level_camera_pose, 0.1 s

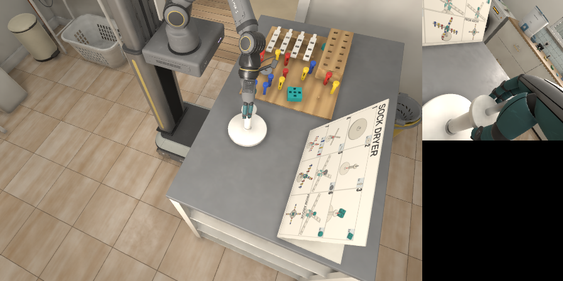R 77 727 534, 0 100 2, -20 2 -98, 45, tips 13 10 105, 18 68 105, 4 67 105. Base. Camera 1717, -6 87 49, 100 7 0
R519682384500600502480502402045t500500500i500500500m500500500 B500500500

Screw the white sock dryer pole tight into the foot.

R520681383500600500428500431030t503518498i499489499m500493499
